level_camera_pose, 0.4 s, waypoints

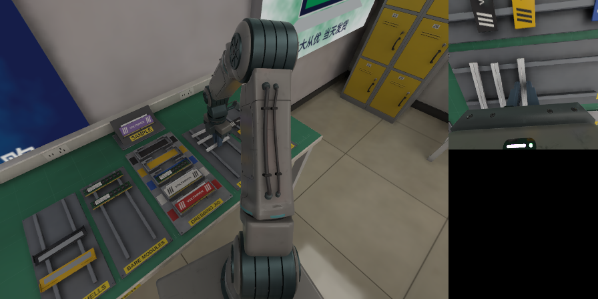R -25 648 601, 0 100 0, 64 0 -77, 13. Base. Camera 674, 0 76 65, 100 0 0
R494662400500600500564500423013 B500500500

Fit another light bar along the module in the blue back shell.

R488654397501600501564500423007
